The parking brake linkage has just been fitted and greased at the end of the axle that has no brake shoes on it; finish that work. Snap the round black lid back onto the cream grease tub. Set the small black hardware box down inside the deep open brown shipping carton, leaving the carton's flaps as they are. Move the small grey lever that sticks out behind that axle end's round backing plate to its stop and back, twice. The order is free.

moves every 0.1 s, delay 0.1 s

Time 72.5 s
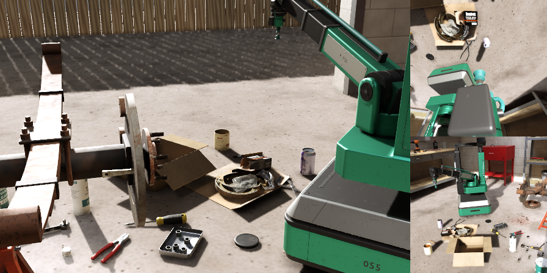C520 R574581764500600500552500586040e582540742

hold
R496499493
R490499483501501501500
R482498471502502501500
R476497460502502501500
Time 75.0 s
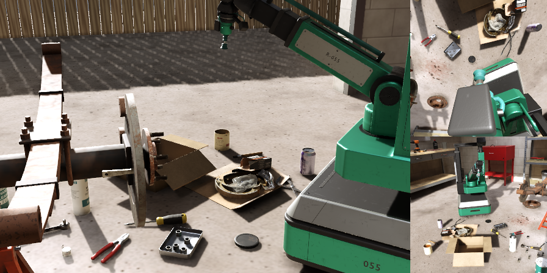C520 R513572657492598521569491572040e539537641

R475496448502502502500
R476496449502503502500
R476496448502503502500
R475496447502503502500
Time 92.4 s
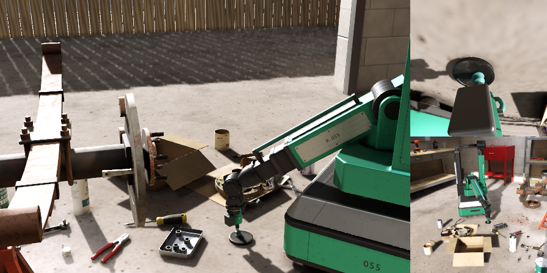C520 R525731620506600494449508586040e542669618

R488502512505500506500
R491501509504500505500
R494499506
R497497503
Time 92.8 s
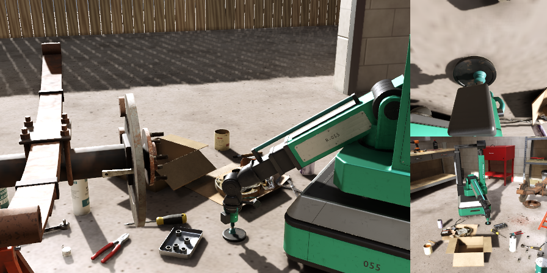C520 R522731623500600500448500586040e542669619

R500495500
R504493497500500500460
R507495494
R507499493
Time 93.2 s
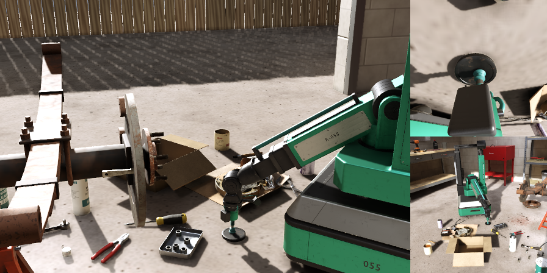C520 R522729623500600500448500586040e542667619

R505503495
R502505498
R500506500
R500505500
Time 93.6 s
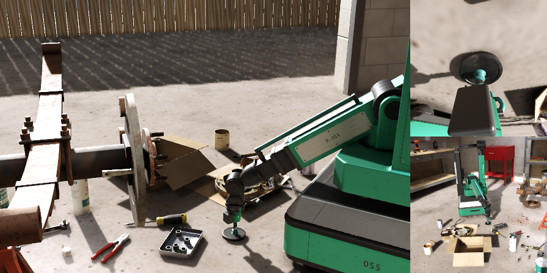C520 R524730621500600500448500586000e544668617

R500504500
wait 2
R500491500
R500477502500499500500
R500460508500497500500
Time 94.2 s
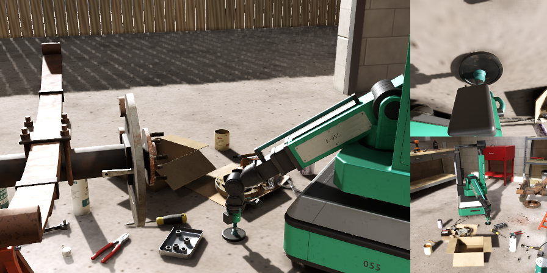C520 R524729621500600500448500586000e544667617

R499452516500496500500
R498453528500496500500
R497457538500496500500
R497461543500496500500
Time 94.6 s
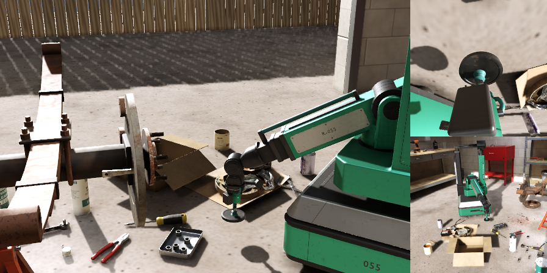C520 R523711628500600499444500583000e545652622

R497462545501496500500
R497465547501496500500
R497468549501495500500
R496473552500495500500
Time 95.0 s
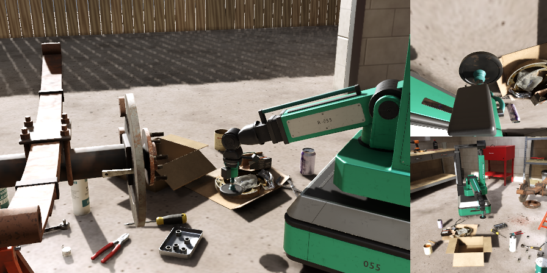C520 R522696646500600500440500580000e544639637

R496477554500496500500
R496483556500496500500
R496488557501496500500
R495494558501496500500
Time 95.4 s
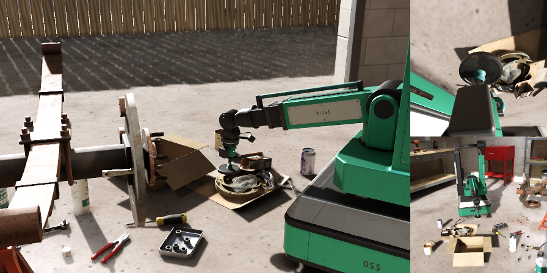C520 R520685672500600499434500575000e540630661

R496498557501496500500
R496501559500496500500
R496503558500496500500
R495503559500496500500
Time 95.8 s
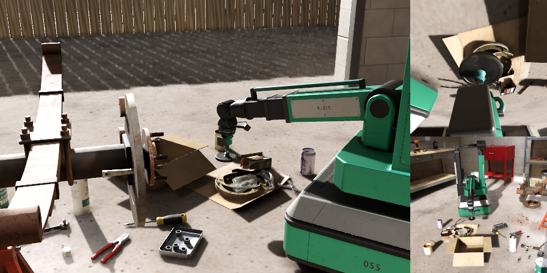C520 R519684695500600499430500571000e537631683

R495503559501496500500
R496503558501496499500
R496503559501496499500
R496502559500496500500
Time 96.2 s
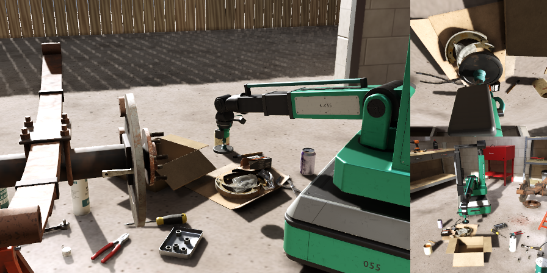C520 R517686717500600500426500567000e534632700

R496502558500496500500
R496503558500496500500
R496503558500496500500
R495503559500496500500
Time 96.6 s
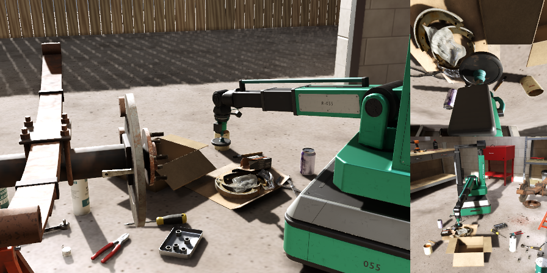C520 R515687741500600499422500563000e531634723

R495503559501496500500
R496503558501496500500
R496502558500496500500
R496502559500496500500
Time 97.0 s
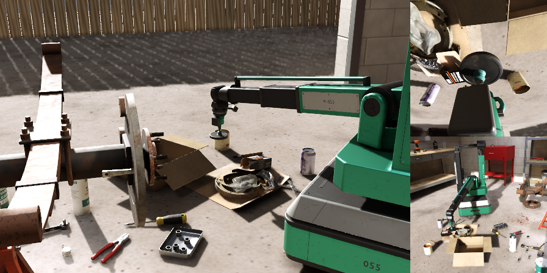C520 R513688766500600500419500558000e528635746

R496503558500496500500
R496503557500496500500
R496503558501496500500
R495503559501496500500
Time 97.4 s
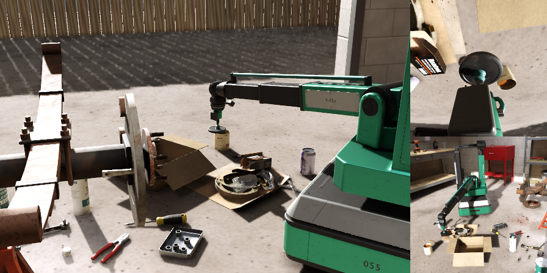C520 R512689790500600499416501554000e525636770

R496503557500496500500
R496502551500497500500
R497502542500497500500
R498501530
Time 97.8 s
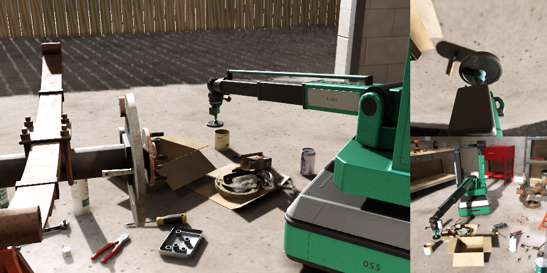C520 R510690813500600499413500549000e522638792

R499501518
R499500509
R499500504
R499500502
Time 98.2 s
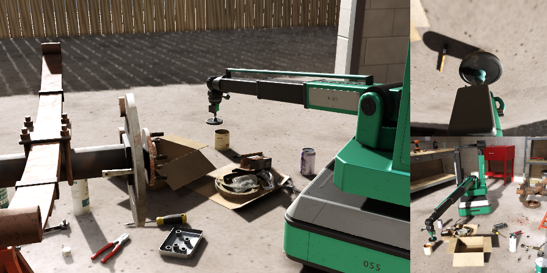C520 R509690823500600500412500548000e521638802

hold
hold
R500500500500499500500
hold
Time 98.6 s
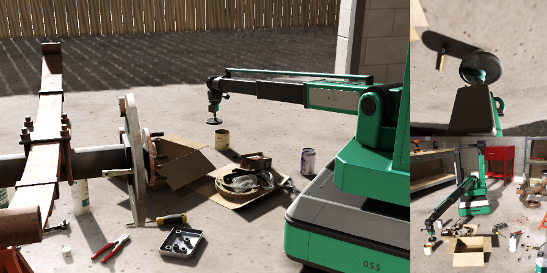C520 R509690823500600500412500547000e521638802

hold
R506502507
R513504515
R520507523
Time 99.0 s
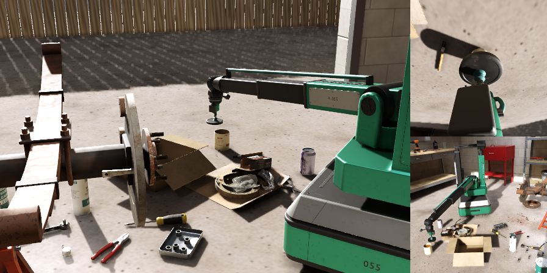C520 R510691825500600500412500547000e521639802

R522510527
R518513523
R512513515
R507512508
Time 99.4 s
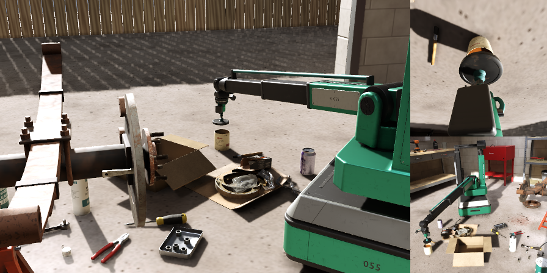C520 R518695834500600499412500547000e528642812

R503508503
R500505501
R500503500
hold
